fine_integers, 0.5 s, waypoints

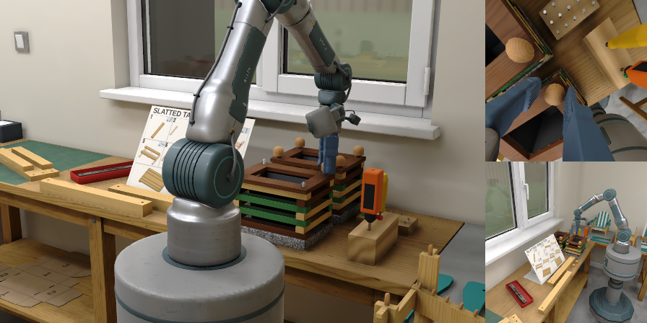R 500 -206 187, 0 1 -100, -95 -32 0, 43. Base. Camera -1107 -351 647, 94 22 -27, 23 -97 0
50026,-20611,18745,-25511,18300,107,4341,0,0,0

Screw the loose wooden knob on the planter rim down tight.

50840,-21085,18731,-29344,11263,101,1941,-6,-7,-1
